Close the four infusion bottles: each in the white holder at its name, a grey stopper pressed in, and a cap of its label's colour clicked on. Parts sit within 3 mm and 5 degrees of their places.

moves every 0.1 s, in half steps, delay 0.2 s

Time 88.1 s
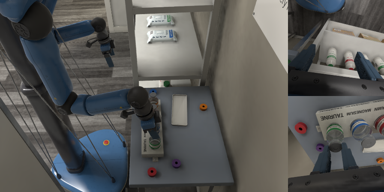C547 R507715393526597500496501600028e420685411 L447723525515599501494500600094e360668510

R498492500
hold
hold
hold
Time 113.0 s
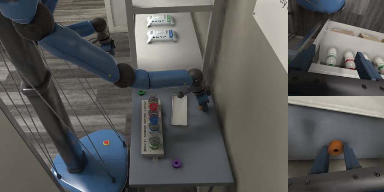C547 R568741450531595507476500597036e475663426 L448723524515599501494500600094e360668510

R482428499
R461418498
R437422497500498500500
R417430498500496500500
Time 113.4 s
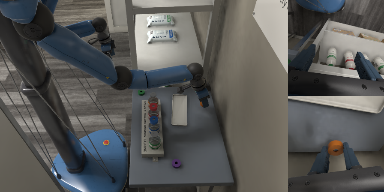C547 R566728450531595508476500597036e469669425 L448723524515599501494500600094e360668510

R405440498500494500500
R401450499
R397462499500496502500
R393474500500494502500
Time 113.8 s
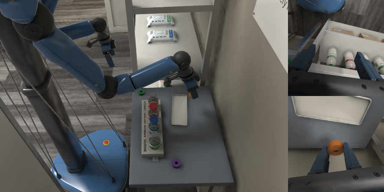C547 R550715449532594509474500596036e456676422 L448723524515599501494500600094e360668510

R391484500500494502500
R391492500500494500500
R395500500
R407506500498496502500
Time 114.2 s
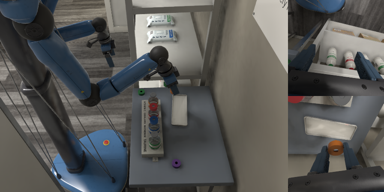C547 R524708449531594510470500595036e434683417 L448723524515599501494500600094e360668510

R435514500
R464520501500498502500
R486516500
hold
